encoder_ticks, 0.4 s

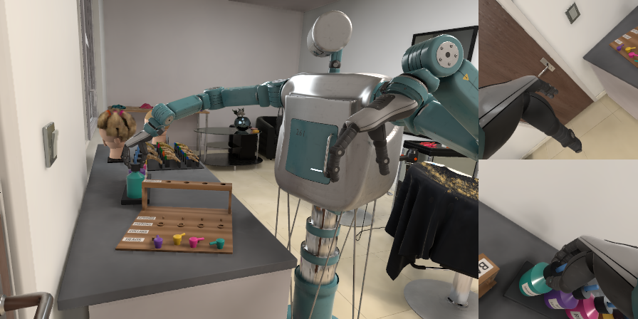R joints 78 68 -86 86 52 -55 61, 549 -488 147, 0 0 -100, 87 -48 0, 27, tips 15 26 124, 24 67 126, 6 68 125. L joints 39 69 -4 117 77 -91 14, 438 381 339, 0 0 -100, -97 26 0, 96, tips 15 12 123, 21 -106 124, 4 -106 125. Torso joints 366. Base. Camera 928 679 476, -58 -78 -24, -81 59 6
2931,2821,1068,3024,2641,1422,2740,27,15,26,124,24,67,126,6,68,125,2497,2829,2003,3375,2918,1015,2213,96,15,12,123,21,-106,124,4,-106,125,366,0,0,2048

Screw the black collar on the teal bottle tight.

2926,2641,1123,2880,2561,1027,3229,12,17,51,116,22,52,122,6,56,120,2497,2829,2003,3375,2918,1014,2213,96,15,12,123,21,-106,124,4,-106,125,365,0,0,2048
